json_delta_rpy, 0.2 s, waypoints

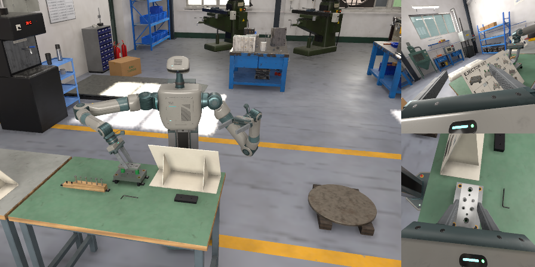R 483 -300 962, 9 46 -88, 98 -18 0, 56. L 442 317 1184, 71 -70 -7, -71 -70 -13, 128. Base. Camera 2177 189 2002, -90 -2 -44, -2 100 -1

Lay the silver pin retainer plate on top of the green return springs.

{"right": {"position": {"x": -0.1, "y": 1.2, "z": 2.0}, "rotation": {"roll": 0.2, "pitch": -0.1, "yaw": 0.0}, "grip": 0.36}, "left": {"position": {"x": -0.3, "y": 0.0, "z": -0.1}}, "base": {"forward": 0.0, "left": 0.2, "turn_left": 0.0}}
